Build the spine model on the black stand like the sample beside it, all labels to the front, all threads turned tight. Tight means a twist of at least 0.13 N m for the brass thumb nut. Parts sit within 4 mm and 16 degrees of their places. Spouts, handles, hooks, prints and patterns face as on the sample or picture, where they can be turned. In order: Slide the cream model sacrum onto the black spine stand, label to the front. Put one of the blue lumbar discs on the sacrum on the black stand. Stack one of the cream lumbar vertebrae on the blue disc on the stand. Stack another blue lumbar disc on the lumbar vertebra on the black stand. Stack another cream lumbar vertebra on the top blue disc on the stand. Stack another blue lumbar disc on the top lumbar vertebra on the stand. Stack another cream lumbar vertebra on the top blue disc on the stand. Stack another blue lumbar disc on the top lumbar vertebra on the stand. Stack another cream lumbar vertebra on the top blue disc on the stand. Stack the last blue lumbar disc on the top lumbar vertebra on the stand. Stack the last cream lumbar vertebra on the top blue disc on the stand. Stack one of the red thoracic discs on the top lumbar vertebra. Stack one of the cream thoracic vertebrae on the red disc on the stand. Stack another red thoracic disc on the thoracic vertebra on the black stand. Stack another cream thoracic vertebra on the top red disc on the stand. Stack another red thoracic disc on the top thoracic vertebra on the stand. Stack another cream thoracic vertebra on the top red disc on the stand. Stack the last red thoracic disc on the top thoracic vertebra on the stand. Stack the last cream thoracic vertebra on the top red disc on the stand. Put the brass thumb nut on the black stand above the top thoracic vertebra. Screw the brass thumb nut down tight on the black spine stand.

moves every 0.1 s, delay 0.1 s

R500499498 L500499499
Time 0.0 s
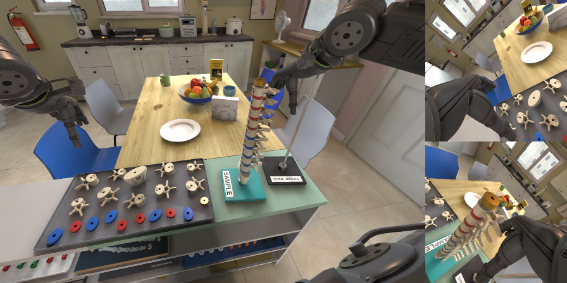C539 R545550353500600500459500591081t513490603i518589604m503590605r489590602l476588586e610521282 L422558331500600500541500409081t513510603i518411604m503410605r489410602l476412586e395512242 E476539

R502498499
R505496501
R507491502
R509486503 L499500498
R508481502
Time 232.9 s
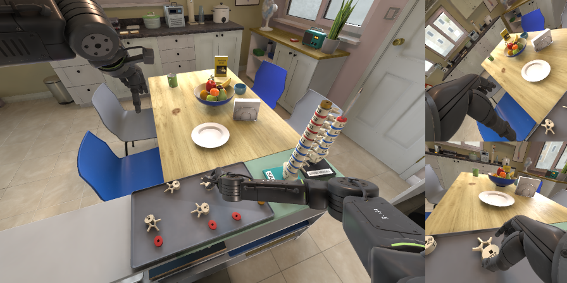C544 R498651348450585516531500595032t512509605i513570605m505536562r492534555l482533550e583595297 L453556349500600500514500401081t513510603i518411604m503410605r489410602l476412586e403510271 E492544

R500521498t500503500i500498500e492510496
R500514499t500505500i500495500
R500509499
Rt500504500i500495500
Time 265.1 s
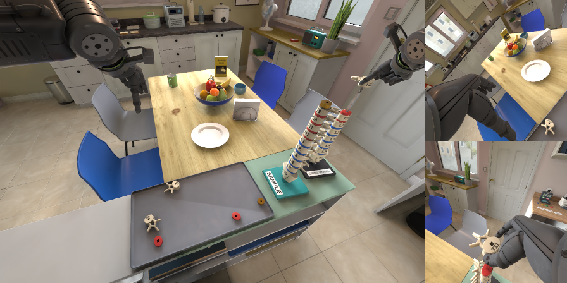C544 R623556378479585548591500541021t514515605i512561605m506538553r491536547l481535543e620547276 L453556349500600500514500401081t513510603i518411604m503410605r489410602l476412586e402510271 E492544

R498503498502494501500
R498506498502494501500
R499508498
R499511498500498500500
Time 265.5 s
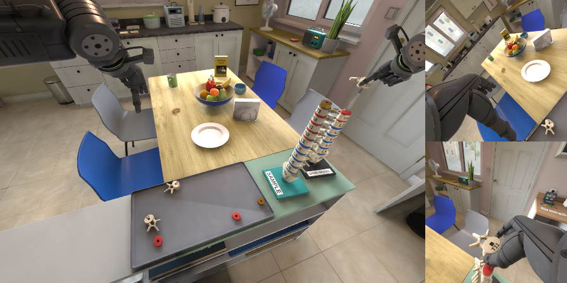C544 R623557378476584548589500545021t513515605i512561605m506538553r491536547l481535543e621547275 L453556349500600500514500401081t513510603i518411604m503410605r489410602l476412586e402510271 E492544

R499513498
R499516498
R499519498t499510498
R499526499
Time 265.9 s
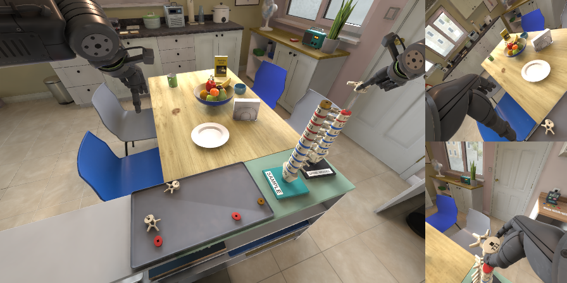C544 R623561378475584548588500547021t513515605i512561605m506538553r491536547l481535543e622548273 L453556349500600500514500401081t513510603i518411604m503410605r489410602l476412586e402510271 E492544

R499534498
R499538499
R499537498
R499530498
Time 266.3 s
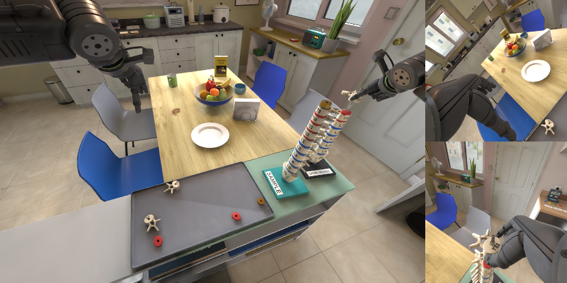C544 R623571378475584548588500547021t512516605i512561605m506538553r491536547l481535543e623551271 L453556349500600500514500401081t513510603i518411604m503410605r489410602l476412586e402510271 E492544

R499523498t500507499i501492499
R499514498t500502500i500497500
R499508498t500499500i500501500
Rt500499500i500501500
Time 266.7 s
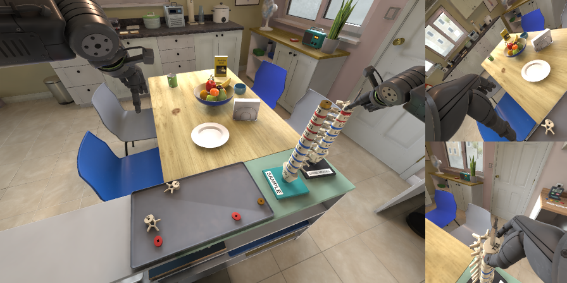C544 R623580378475584548588500547022t512515605i512562605m506538553r491536547l481535543e623552270 L453556349500600500514500401081t513510603i518411604m503410605r489410602l476412586e402510271 E492544

Rt500498500i500502500
Rt500497500i500502500
Rt500496500i500504500
Rt500497500m500499503r500500501l500500501
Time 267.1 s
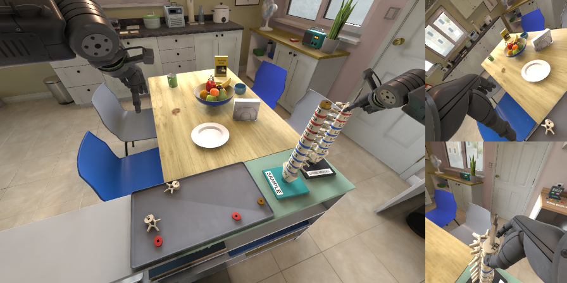C544 R623581378475584548588500547025t512513605i512564605m506538553r491536547l481535543e623552270 L453556349500600500514500401081t513510603i518411604m503410605r489410602l476412586e402510272 E492544

Rt500499500m500500505r500497503l500500503
R499497499i501501500m500500505r500499505
R499487498500499500500m500500505r500499503l501498504
R500475496500497500500m500499504r500500502l501499502
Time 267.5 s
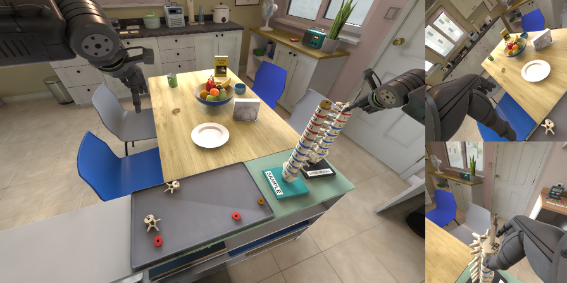C544 R623581378475584548588500547029t512511605i512567605m506537558r491534550l481535546e623552270 L453556349500600500514500401081t513510603i518411604m503410605r489410602l476412586e402510272 E492544

R500458494500492500500r500500502
R498444493500486500500m500500502l500500501
R491431492499478500500r500500502
R481424491499472499500r500500502l500500501e494483511
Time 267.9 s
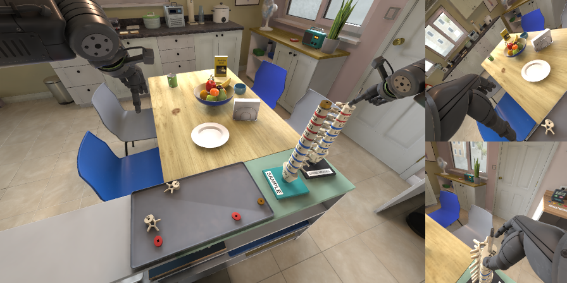C544 R623571377472584546585500553029t512511605i513568606m506536562r491534553l482533548e623551270 L453556349500600500514500401081t513510603i518411604m503410605r489410602l476412586e402510271 E492544

R465426491499467499500l500500501e492481514
R449434490500464499500
R433452490500463499500r500500501
R422470489500464499500l501500501
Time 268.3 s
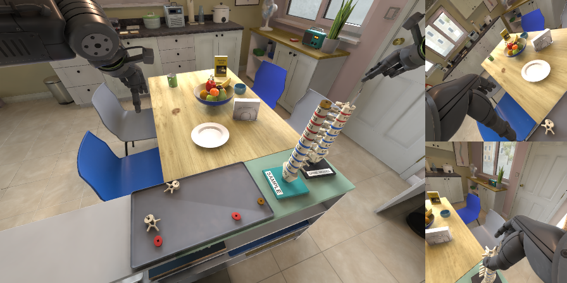C544 R614548374459585533564500577029t512511605i513568606m506537562r491534555l481533549e621545273 L453556349500600500514500401081t513510603i518411604m503410605r489410602l476412586e402510272 E492544

R416489489499467498500
R414504488499470499500
R414517486499473499500
R415526484500476499500e495506510
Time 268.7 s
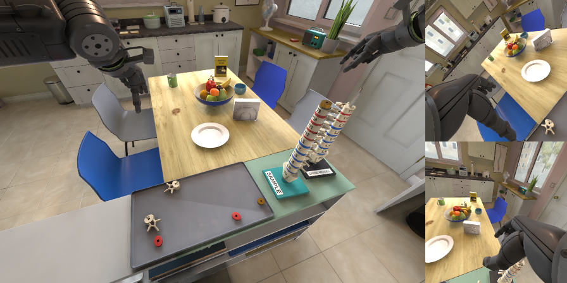C544 R589542371452586516532500595029t512511605i513568606m506537562r492534556l482533550e619544278 L453556349500600500514500401081t513510603i518411604m503410605r489410602l476412586e403510272 E492544

R418533482500478499500e496507508
R419538480499479499500e495505509
R422542479499480500500e494508511
R424545477499481500500
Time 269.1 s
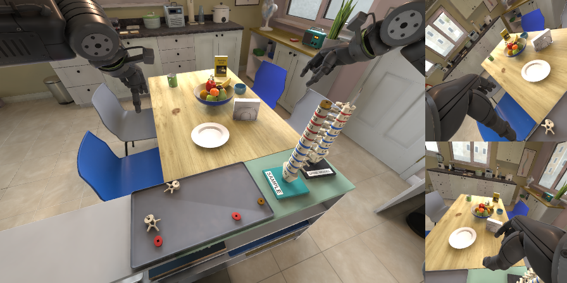C544 R564550365451587504507499600029t512511605i513568606m506537562r492534556l482533550e618545281 L453556349500600500514500401081t513510603i518411604m503410605r489410602l476412586e403510272 E492544

R426548475500483500500
R427550473500483500500
R430552471500484500500
R431554469500484500500
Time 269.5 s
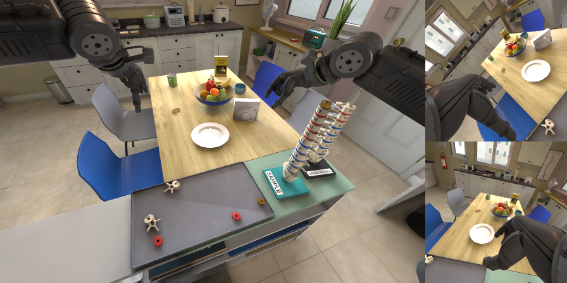C544 R541564358452588494487500599029t512511605i513568606m506537562r492534556l482533550e615548285 L453556349500600500514500401081t513510603i518411604m503410605r489410602l476412586e403510271 E492544

R434555468500484500500
R436556466500484499500e479518524
R438556464500484499500e476518525
R439556462500485499500e472521526
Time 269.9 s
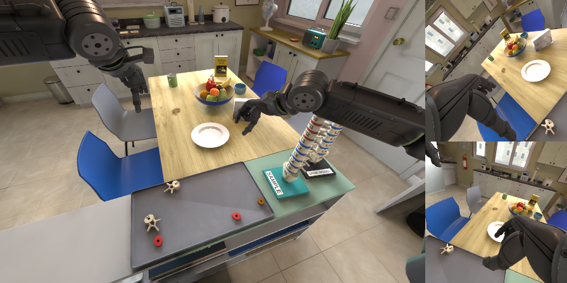C544 R520581349455588486470500596029t512511605i513568606m506537562r492534556l482533550e610554292 L453556349500600500514500401081t513510603i518411604m503410605r489410602l476412586e403510271 E492544

R441556461500485500500e471523525
R443557460500485500500e468528524
R444557458500485500500
R445557457500485500500
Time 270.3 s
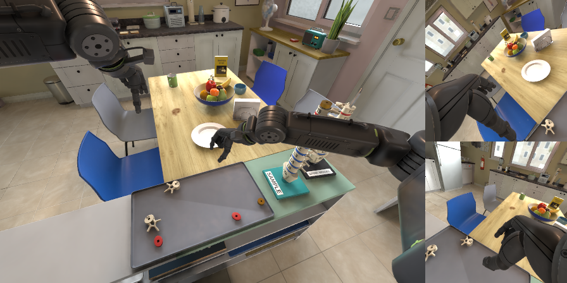C544 R501600337459589479455500589029t512511605i513568606m506537562r492534556l482533550e601560300 L453556349500600500514500401081t513510603i518411604m503410605r489410602l476412586e403510271 E492544

R447557456501485499500
R448557456501485499500
R449558455501485499500
R450558454501485500500e454540507
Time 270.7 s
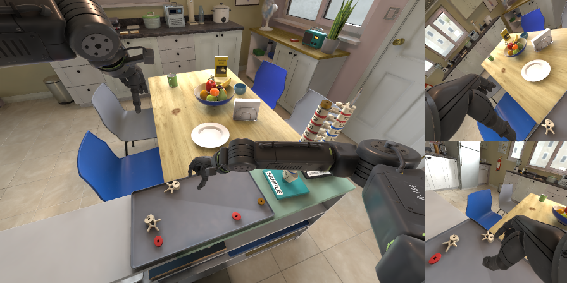C544 R484618324463589473441500581029t512511605i513568606m506537562r492534556l482533550e589572305 L453556349500600500514500401081t513510603i518411604m503410605r489410602l476412586e403510271 E492544

R452555455501485500500
R455552457501485500500
R460545462501487500500
R467538469501489500500
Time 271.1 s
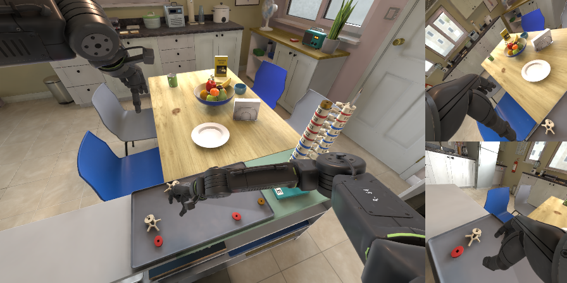C544 R469636310469589468428500570029t512511605i513568606m506537562r492534556l482533550e574584307 L453556349500600500514500401081t513510603i518411604m503410605r489410602l476412586e403510271 E492544

R474529476501492500500
R481523482501494500500
R488514488500496500500
R494507493
